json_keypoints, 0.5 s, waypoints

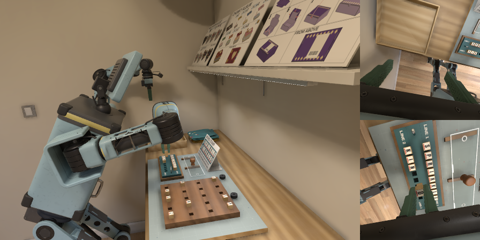R 400 23 123, 0 0 -100, 100 0 0, 16. L 358 394 352, 0 0 -100, 0 -100 0, 110. Base. Camera 326 -1093 554, 14 96 -24, 98 -16 -8
{"right": {"points": [400.4, 23.6, 242.9, 382.1, 23.0, 123.0, 417.8, 23.1, 122.9]}, "left": {"points": [357.7, 394.1, 472.4, 357.8, 329.1, 352.4, 357.8, 459.1, 352.3]}, "base": [0.0, 0.0, 0.000]}

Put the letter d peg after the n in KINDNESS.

{"right": {"points": [388.5, 41.1, 202.9, 377.8, 40.9, 83.0, 397.8, 41.0, 82.9]}, "left": {"points": [357.9, 394.1, 471.9, 357.9, 329.0, 351.9, 357.9, 459.0, 351.8]}, "base": [0.0, -0.1, 0.000]}
